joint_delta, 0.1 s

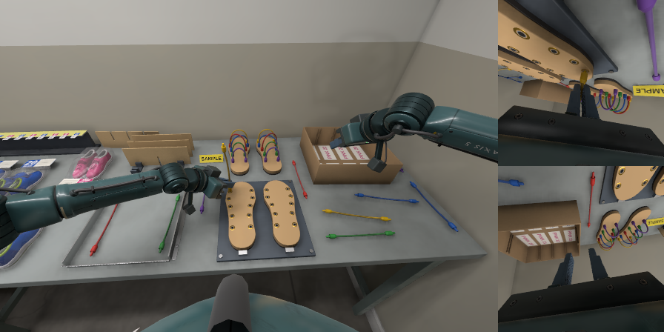R joints 88 67 -89 109 -116 57 -138, 560 -303 217, 65 9 -76, -14 99 1, 30. L joints 69 36 -93 92 59 -26 17, 561 29 73, 48 -61 -63, 78 62 0, 5. Torso joints 443. Base. Camera 113 -6 539, 75 -5 -66, -7 -100 0

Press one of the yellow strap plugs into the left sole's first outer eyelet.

L500500500500500500500495 B500500500
